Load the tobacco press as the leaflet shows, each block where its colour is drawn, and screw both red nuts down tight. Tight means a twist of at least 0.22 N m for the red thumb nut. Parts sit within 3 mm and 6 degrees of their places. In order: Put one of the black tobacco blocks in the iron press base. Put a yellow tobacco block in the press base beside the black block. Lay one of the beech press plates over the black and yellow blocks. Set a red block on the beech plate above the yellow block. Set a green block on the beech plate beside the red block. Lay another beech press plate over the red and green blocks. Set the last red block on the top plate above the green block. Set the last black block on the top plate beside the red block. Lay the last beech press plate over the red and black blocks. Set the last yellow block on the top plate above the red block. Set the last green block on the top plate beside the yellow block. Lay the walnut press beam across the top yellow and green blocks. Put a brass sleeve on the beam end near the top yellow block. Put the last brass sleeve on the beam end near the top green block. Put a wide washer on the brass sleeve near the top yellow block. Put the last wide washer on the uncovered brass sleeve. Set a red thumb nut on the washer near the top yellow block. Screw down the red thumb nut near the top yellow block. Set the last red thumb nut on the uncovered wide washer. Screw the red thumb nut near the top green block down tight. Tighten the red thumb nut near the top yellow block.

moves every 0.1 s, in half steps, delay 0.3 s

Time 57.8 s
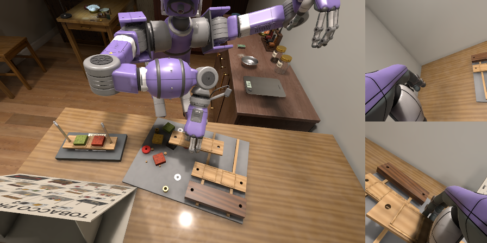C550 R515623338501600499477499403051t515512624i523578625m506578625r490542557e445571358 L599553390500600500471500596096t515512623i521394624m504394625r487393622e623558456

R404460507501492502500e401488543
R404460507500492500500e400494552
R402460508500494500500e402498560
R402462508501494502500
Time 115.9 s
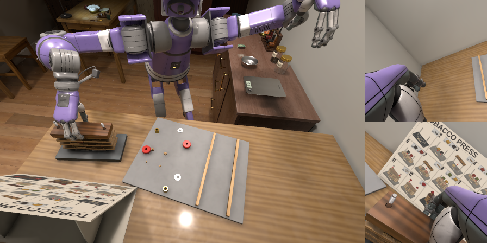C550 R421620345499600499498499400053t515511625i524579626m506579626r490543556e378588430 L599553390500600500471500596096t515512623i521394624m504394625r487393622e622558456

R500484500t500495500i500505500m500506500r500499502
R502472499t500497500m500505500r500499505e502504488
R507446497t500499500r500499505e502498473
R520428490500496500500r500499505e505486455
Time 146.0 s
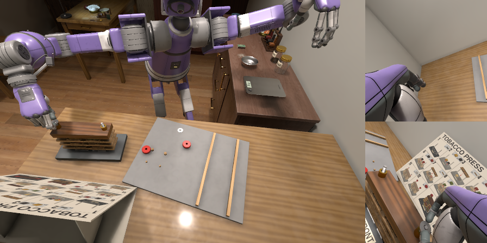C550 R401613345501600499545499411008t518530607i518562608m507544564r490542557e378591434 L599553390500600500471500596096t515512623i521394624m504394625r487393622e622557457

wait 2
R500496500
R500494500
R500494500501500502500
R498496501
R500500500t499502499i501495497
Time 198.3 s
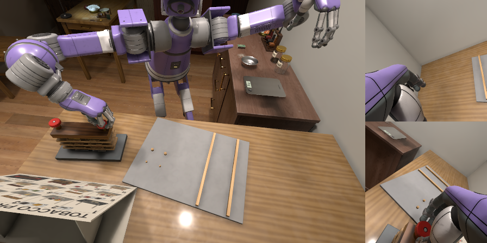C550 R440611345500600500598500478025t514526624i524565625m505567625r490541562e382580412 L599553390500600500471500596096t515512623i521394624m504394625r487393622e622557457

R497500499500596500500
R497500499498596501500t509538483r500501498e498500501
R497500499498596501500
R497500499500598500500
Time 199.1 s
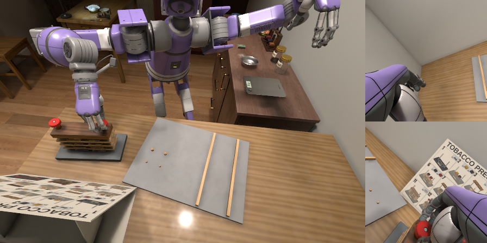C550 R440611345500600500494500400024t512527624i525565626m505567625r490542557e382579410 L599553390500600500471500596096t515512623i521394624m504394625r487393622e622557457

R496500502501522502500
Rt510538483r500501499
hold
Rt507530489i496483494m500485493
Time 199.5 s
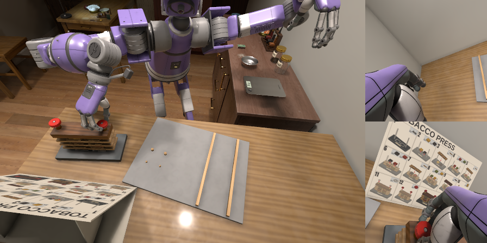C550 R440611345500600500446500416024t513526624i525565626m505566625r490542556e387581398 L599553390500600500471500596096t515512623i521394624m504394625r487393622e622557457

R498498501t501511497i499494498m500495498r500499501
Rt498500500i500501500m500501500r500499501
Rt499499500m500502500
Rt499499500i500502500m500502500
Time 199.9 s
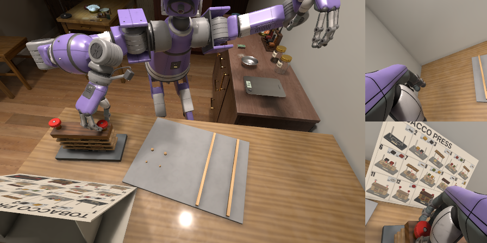C550 R440611345500600500445500417024t514526624i525565626m505566625r490543555e388581398 L599553390500600500471500596096t515512623i521394624m504394625r487393622e622557457

R498498501t500499500i500502500m500502500
R500498500500492500500t500496500i500505500m500505500r500500501
R500500500500460500500t501493500i499508500m501507500r500499505
R501500502502424499500t501495500i499506500m501505500r500498506
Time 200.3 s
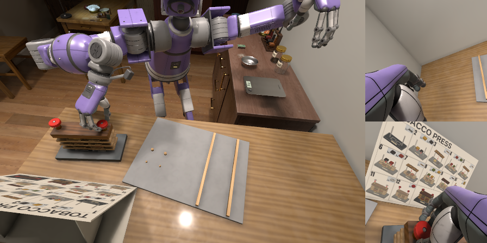C550 R440611345500600500445500417030t513523625i525567626m505568625r490542556e388581397 L599553390500600500471500596096t515512623i521394624m504394625r487393622e622557457

R499500503501408497500t501498500r500498506
R500498500499402498500t501501500i499500500m501500500r500499505e471498586
R500498500497402499500
R500498500499400498500r500500502
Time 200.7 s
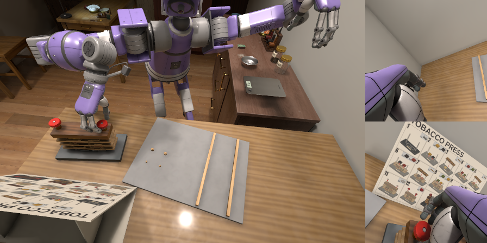C550 R440611345499600501470501405042t514518625i525575626m505575626r490541560e384580406 L599553390500600500471500596096t515512623i521394624m504394625r487393622e622557457

R500498500499400498500r500500501
R499500498499404498500
R499500498499402498500
R499500498499404498500
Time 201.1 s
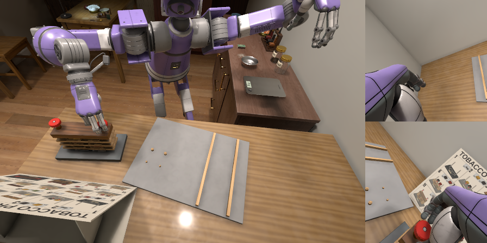C550 R440611345499600501549501413041t515519625i524575626m506575626r490540565e380579420 L599553390500600500471500596096t515512623i521394624m504394625r487393622e622558456

R500500500499404498500
R502500499500410500500
R502500499500442500500
hold
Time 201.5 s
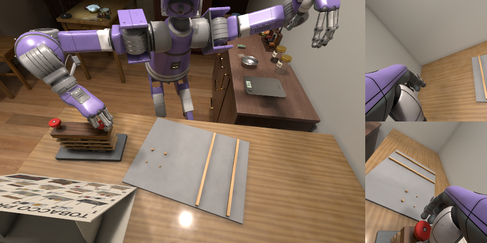C550 R440611345500600500594500467041t515519625i524575626m506575626r490540566e382580410 L599553390500600500471500596096t515512623i521394624m504394625r487393622e622558456

hold
hold
Rt500504500i500496500m500497500
R500502500t500506500i500494500m500494500
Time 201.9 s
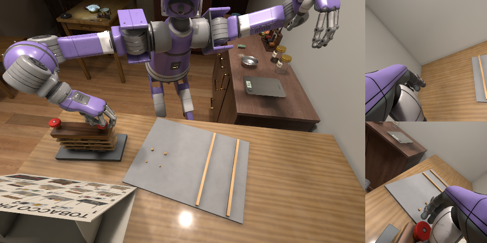C550 R440611345500600501600500501041t515519625i524575626m506575626r490540566e384581404 L599553390500600500471500596096t515512623i521394624m504394625r487393622e622558456

R498504501i500494500
R498504501t500505500i500493500m500494500
Rt500505500i500493500m500494500
Rt500501499i500498499m500499499
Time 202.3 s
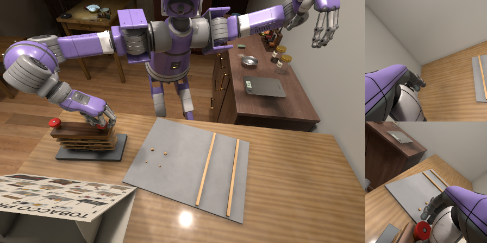C550 R440611345500600500600500501033t515523625i524570626m506571626r490540566e384581404 L599553390500600500471500596096t515512623i521394624m504394625r487393622e622558456

R498502501498506501500t501515496i499492497m500493497r500500499
R498502501498540501500t503530490i498486495m499487494r500500497
R498500501500576500500t505539484i497480493m499481492
R497500499500594500500t506537484r500500497
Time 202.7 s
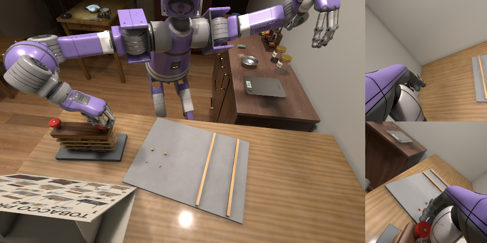C550 R440611345500600500600500500029t515524625i524567626m506569626r490540566e384581405 L599553390500600500471500596096t515512623i521394624m504394625r487393622e622558456

R499500498500598500500t508537484i496480493m499479491r500500497
R499500498500600500500
R497500499500598500500r500500497e494498526
R497500497500598500500
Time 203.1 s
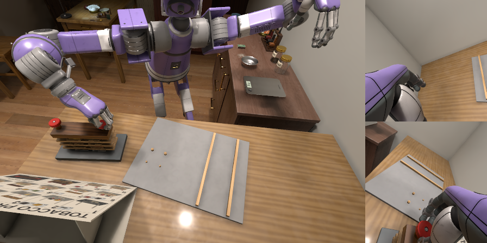C550 R440611345499600500586501449024t512528624i525566625m506569625r490540562e380579418 L599553391500600500471500596096t515512623i521394624m504394625r487393622e622558456

R497500497498598501500t509536484r500501497
R496500500498602501500
R496500500500600500500
R496500500500598500500r500501499
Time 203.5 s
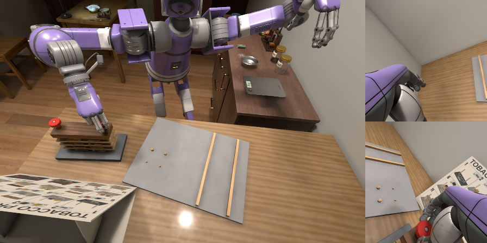C550 R440611345500600501540501408024t512528624i524566625m506568625r490540559e380578420 L599553390500600500471500596096t515512623i521394624m504394625r487393622e622558456

R496500500499592503500
R496500500499558503500
Rm500481492r500501499
hold
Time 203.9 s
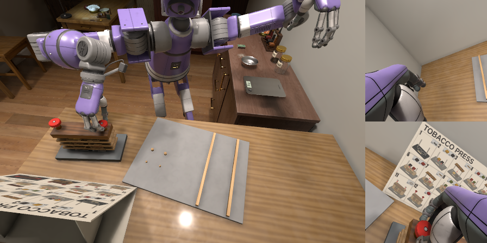C550 R440611345501600500468501405024t515528624i524566625m506568625r490541557e384580406 L599553390500600500471500596096t515512623i521394624m504394625r487393622e622558456

hold
R496498502t504529489i498484495m499486494
Rt501510498i499495499m499495499
Rt500499500i500501500m499500500
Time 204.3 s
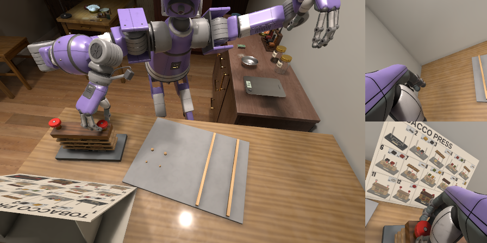C550 R440611345500600500446500416025t515527624i525566625m506567625r490543556e388583397 L599553390500600500471500596096t515512623i521394624m504394625r487393622e622558456

Rt500499500m500501500
R498498501t500499500i499502500m500502500
R500498500502494499500t500499500i499502500m501503500
R500498500502460499500t499495500i499505500m500506500r500499502
R500500500500424500500t499492499i499508499m500506499r500499505
R499500503500406500500t500495500i500505500m500504500r500499505
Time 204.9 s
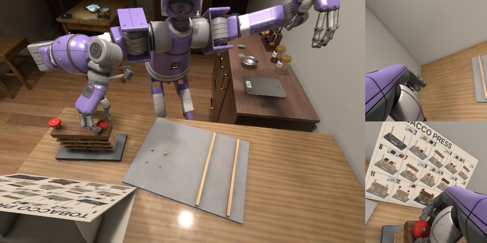C550 R440611345500600500445499416030t516524625i525568626m506568625r490543556e388583397 L599553390500600500471500596096t515512623i521394624m504394625r487393622e622558456

R501498502499402498500t500498500i500502500r500499506e472482589
R500498500499402498500t500501500r500499505
R499498498498402496500r500499504
R499500498499402498500
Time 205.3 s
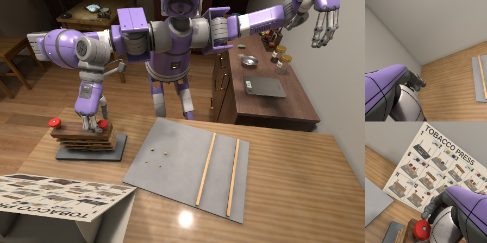C550 R440611345499600501497501400043t515517624i524576625m506575625r490541561e381578415 L598553391500600500471500596096t515512623i521394624m504394625r487393622e622558456

R499498498499404498500r500500501
R501500497499404498500r500500501
R501500497499402498500
R500500500499404498500
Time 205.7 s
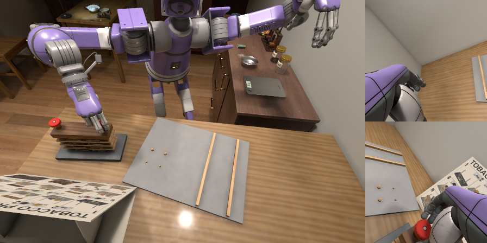C550 R440611345499600501564501423042t515518624i524575626m506575625r490540565e380578419 L599553390500600500471500596096t515512623i521394624m504394625r487393622e622558456

R500500500499410498500
R502500499498442501500
hold
hold
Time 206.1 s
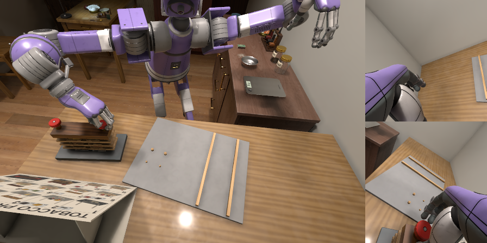C550 R440611345500600501597500475042t515518624i524575626m506575625r490540566e382580410 L599553390500600500471500596096t515512623i521394624m504394625r487393622e622558456

R498500501500500500500
hold
R500500500
Rt500502500i500497500m500497500
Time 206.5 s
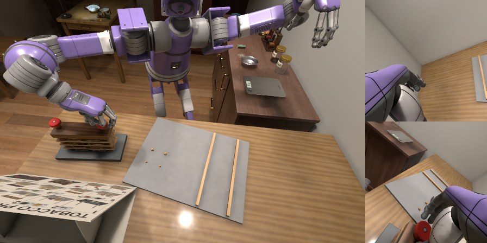C550 R440611345500600500600500501042t515518624i524575626m506575625r490540566e384581404 L599553391500600500471500596096t515512623i521394624m504394625r487393622e622558456

R500502500t500505500i500495500m500495500
R502504499i500494500m500495500
Rt500504500i500494500m500495500
Rt500504500i500494500m500495500
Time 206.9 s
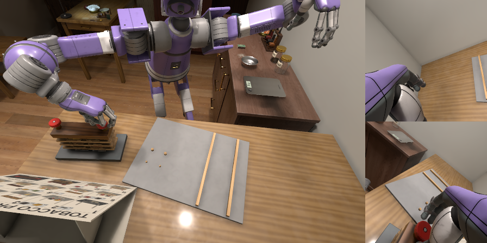C550 R440611345500600500600500501039t515519624i524574626m506574625r490540566e384581404 L599553390500600500471500596096t515512623i521394624m504394625r487393622e622558456

Rt500504500i500494500m500495500
R500500500500504500500t500500499i500499500m500499500
R500500500500528500500t501514497i499493498m500493497r500500499
R498500501500552500500t503529490i498486495m499487494r500500497
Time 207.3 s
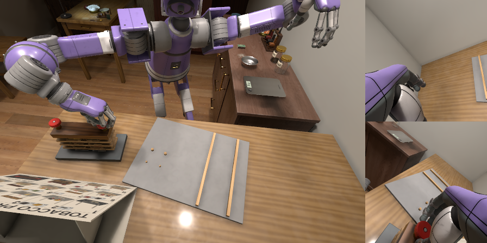C550 R440611345500600500600500501029t515524625i524567626m506568626r490540566e384581404 L599553390500600500471500596096t515512623i521394624m504394625r487393622e622558456

R498500501500562500500t505538485i497481493m499482492
R499500498500564500500m499482492r500500497e484494545
R499500498500566500500t509537485i496480493m499480492r500500497
R499498498500566500500
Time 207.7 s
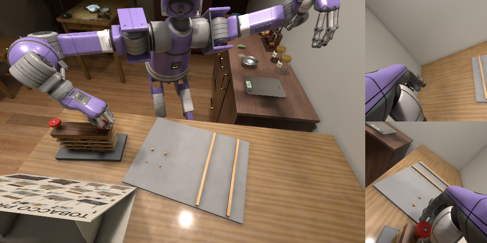C550 R440611345500600500596500470025t512527623i524565625m506567625r490540564e382579412 L599553391500600500471500596096t515512623i521394624m504394625r487393622e622558456

R499500498500566500500r500500497
R497500497500564500500
R497500499500564500500t510537484r500501497e496500512
R497500499498562501500
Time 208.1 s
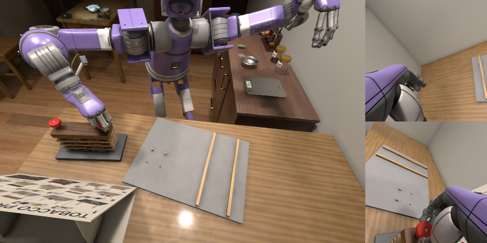C550 R441611345500600501571500429024t512526624i523565625m505566625r490540561e380578419 L599553391500600500471500596096t515512623i521394624m504394625r487393622e622558456

R497500499498548501500
R497500499500534500500r500501498
R497500499500524500500
R497500499500522500500
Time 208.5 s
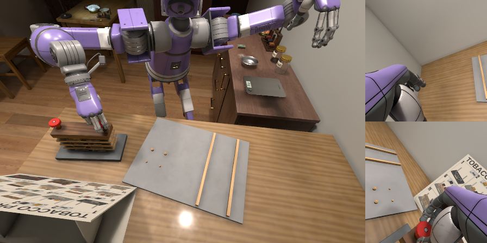C550 R441611345500600500536500407024t513527624i523565626m505566625r490541558e380578420 L599553390500600500471500596096t515512623i521394624m504394625r487393622e622558456

R497500499500522500500
R496500500503522501500
R498500501500496500500
hold
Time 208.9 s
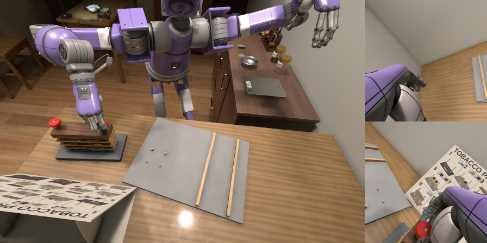C550 R441611345500600499522499402024t512527624i523565626m505566625r490542556e380578419 L599553390500600500471500596096t515512623i521394624m504394625r487393622e622558456

R497500499
hold
Rt511537484i497480492m501481491r500501500
R498500501500502500500
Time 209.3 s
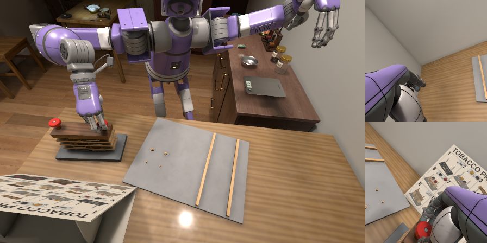C550 R441611345501600499522499403024t512527624i524565626m505567626r490542556e380577419 L599553390500600500471500596096t515512623i521394624m504394625r487393622e622558456

R498500501500510500500
R500500500502516499500
R500500500502512499500
Rt513537483
hold
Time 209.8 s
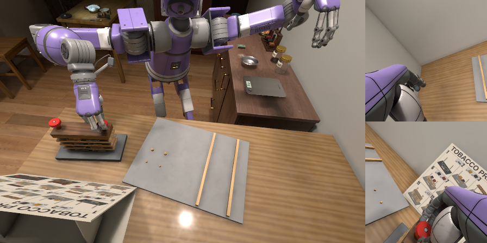C550 R441611345501600499518499402024t512527624i524565625m507567626r490543556e380577419 L599553390500600500471500596096t515512623i521394624m504394625r487393622e622558456

hold
Rt508520494i498490497m499489496
R498498501t499500500i500499500m500499500
Rt500499500i500501500m500501500
R500498500t500499500i500502500m500501500
R500496500t501499500i499502500m500502500
R500494500t501498500i499502500m500502500
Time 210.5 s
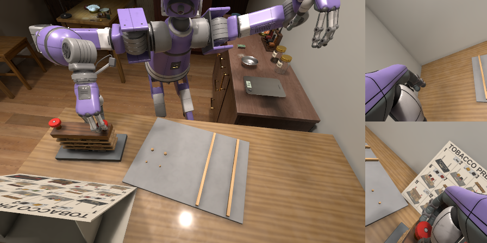C550 R441611345501600499515499401027t510525624i525565626m507568626r490543556e380578418 L599553390500600500471500596096t515512623i521394624m504394625r487393622e622558456

R498486501t503492500i499508499m500507499r500499504
R496476500500498500500t503491500i499512499m500508499r500498506
R480470499501488502500t503494500i500509499m500506499r500497507
R466468501501476502500i500504500r500499505
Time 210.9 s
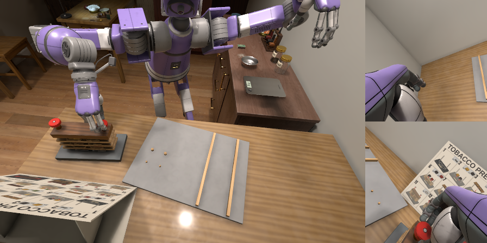C550 R440610345501600499515499401034t511522624i524570626m507572626r490543557e380578418 L599553390500600500471500596096t515512623i521394624m504394625r487393622e622558456

R453478502500470500500i500499500m499500500r500499504
R447492502500466500500
R442500502500464500500
R444500501500466500500e496508528
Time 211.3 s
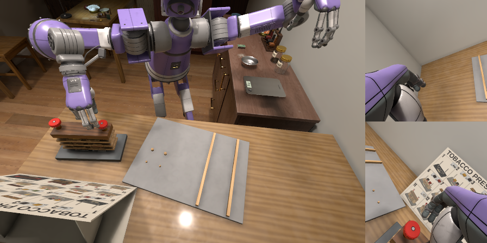C550 R434604345500600500529500404047t514516624i524578625m507578625r490540564e379577423 L599553390500600500471500596096t515512623i521394624m504394625r487393622e622558456

R444500501500466500500e499508513
R444500501500464500500
R444502501501464502500
R445500499499466503500
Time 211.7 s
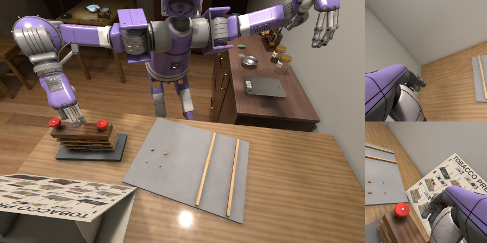C550 R423603346501600500550500413047t514516624i524577625m506577625r490540566e378577429 L599553390500600500471500596096t515512623i521394624m504394625r487393622e622558456

R446500501499466503500
R446502501500464500500
R451514501500468500500
R460528502501474502500
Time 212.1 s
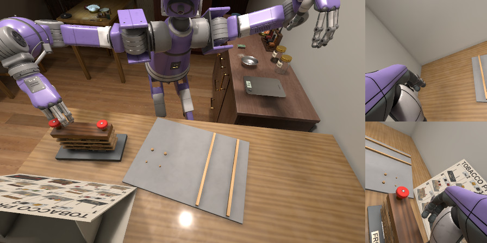C550 R410603346500600500573500432047t514516624i524577625m506577625r490540566e378578429 L599553390500600500471500596096t515512623i521394624m504394625r487393622e622558456

R475534502501484502500
R491532499
R498520501
hold
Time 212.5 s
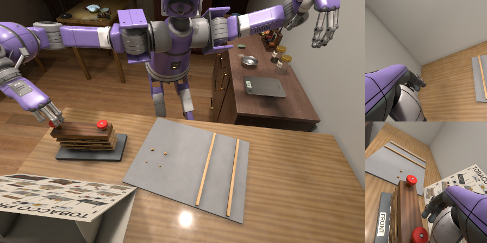C550 R401608346500600500585500447047t514516624i524577625m506577625r490540566e379578427 L599553390500600500471500596096t515512623i521394624m504394625r487393622e622558456

R500500500
hold
Rt501502500i500498500m500497500
R501502497t501505500i500496500m500495500
R500502496
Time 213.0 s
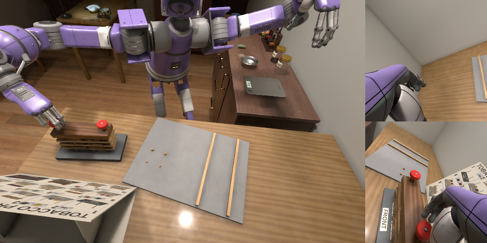C550 R401611346500600500585500447047t514516624i524577625m506577625r490540566e378578427 L599553390500600500471500596096t515512623i521394624m504394625r487393622e622558456

Ri500496500m500495500
Rt500503500i500496500m500495500
Ri500496500m500495500
Rt500503500i500496500m500495500
Rt500503500i500497500m500495500
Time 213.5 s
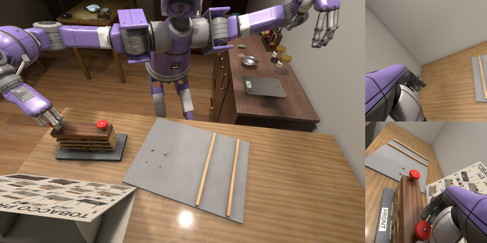C550 R401611345500600500585500447037t515520624i524573625m506571625r490540566e379578427 L599553390500600500471500596096t515512623i521394624m504394625r487393622e622558456

R500500500500504500500t500503501i500496501m500501500
R500500500500528500500t500503500i500501500
R500502500500552500500t500505499i500498499m500495498
R500500500500564500500t502517495i499492497m500489496r500501498e498492548
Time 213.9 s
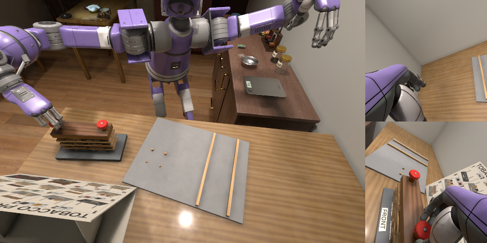C550 R401611345500600500585500447030t515523624i524569625m506568626r490540566e379578427 L599553390500600500471500596096t515512623i521394624m504394625r487393622e622558456

R501500502500568500500t503522493i498488497m500486495r500500497
R501500502498568501500t506526492i498488497m499485495
R500498500498570501500t508529490i498487496m499484494r500500497
R498498501500568500500t510532488i498486496m499482493r500500497e503484518
